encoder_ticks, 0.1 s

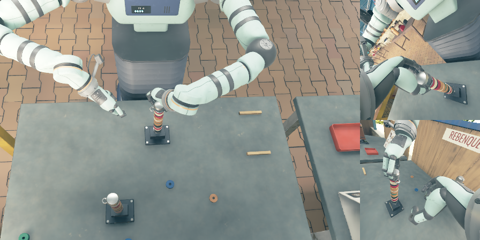R joints 64 75 -54 123 102 -53 57, 435 -123 273, -23 41 -88, 88 48 0, 28, tips 13 11 90, 13 67 92, 5 37 63. L joints 89 38 -71 84 154 -95 -46, 433 6 263, 0 0 -100, 71 70 0, 33, tips 12 -17 104, 20 -63 105, 5 -63 105. Torso joints 264. Base. Camera 899 -55 1142, -42 13 -90, 9 99 10
2776,2901,1434,3448,3204,1444,2698,28,13,11,90,13,67,92,5,37,63,3065,2483,1242,3005,3802,965,1526,33,12,-17,104,20,-63,105,5,-63,105,264,0,0,2048

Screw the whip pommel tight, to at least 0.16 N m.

2775,2901,1434,3448,3205,1444,2697,29,12,11,90,13,67,92,5,37,62,3051,2547,1239,3104,3682,1140,1662,37,12,-15,104,20,-66,105,5,-66,105,264,0,0,2048
